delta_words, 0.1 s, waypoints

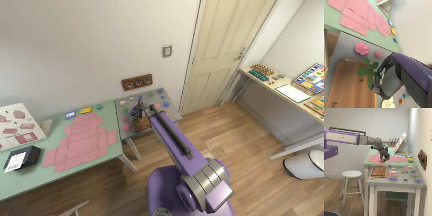R -205 753 523, 13 99 9, -97 10 22, 0, tips 18 33 104, 19 59 104, 6 36 84, -9 31 76, -18 32 69. Base. Camera 816, 0 77 64, 100 0 0

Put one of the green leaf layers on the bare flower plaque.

R left 3 down 2 ccw 12t500500500i500500500m500500501r500500500l500500501 B500499500
